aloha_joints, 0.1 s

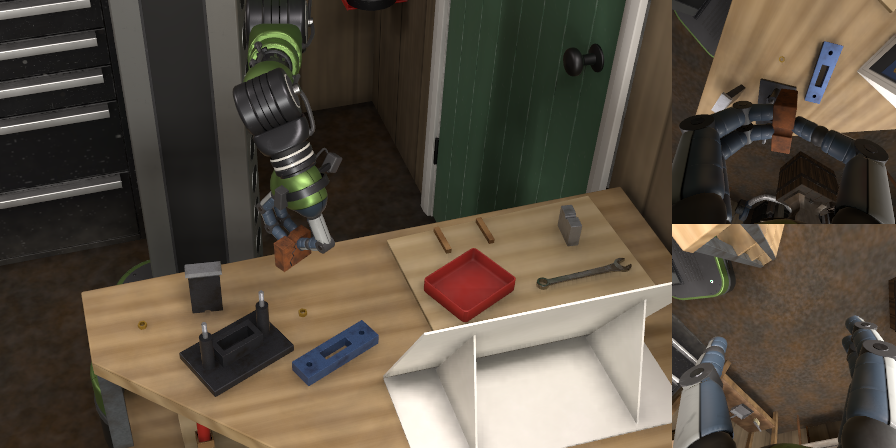R joints -2 55 20 1 -115 2, 661 -198 184, 0 0 -100, 100 0 0, 126, tips 0 -75 146, 12 74 147, -12 74 147. L joints 5 7 103 -23 -85 -138, 534 295 206, -6 -9 -99, 63 77 -10, 14, tips 0 15 128, 12 -15 130, -12 -15 130. Torso joints 828. Base. Camera 1667 448 1285, -74 -6 -67, -8 100 0
[0.093, 0.130, 1.798, -0.404, -1.483, -2.408, 0.11, 0.000, 0.015, 0.128, 0.012, -0.015, 0.130, -0.012, -0.015, 0.130, -0.035, 0.956, 0.352, 0.025, -2.006, 0.037, 1.00, 0.000, -0.075, 0.146, 0.012, 0.074, 0.147, -0.012, 0.074, 0.147, 0.828, 0.000, 0.000, 0.000]

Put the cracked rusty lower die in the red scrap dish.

[0.250, 0.109, 1.867, -0.376, -1.514, -2.483, 0.00, 0.000, -0.001, 0.118, 0.012, -0.002, 0.123, -0.012, -0.002, 0.123, -0.035, 0.954, 0.357, 0.025, -2.008, 0.037, 1.00, 0.000, -0.075, 0.146, 0.012, 0.074, 0.147, -0.012, 0.074, 0.147, 0.828, 0.000, 0.000, 0.000]
